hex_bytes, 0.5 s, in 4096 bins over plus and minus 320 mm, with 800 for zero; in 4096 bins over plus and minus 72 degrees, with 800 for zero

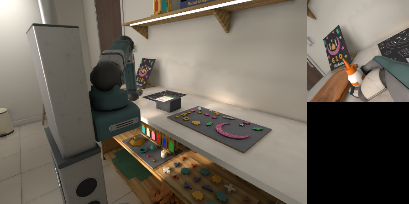R -169 349 1294, -56 26 79, 82 2 57, 8, tips 16 32 123, 22 55 125, 5 55 124. Base. Camera 379, -1 32 95, 100 2 0

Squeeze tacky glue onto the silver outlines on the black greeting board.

800800800800800800B717EB75B81B80C8AF81280086D809800800800
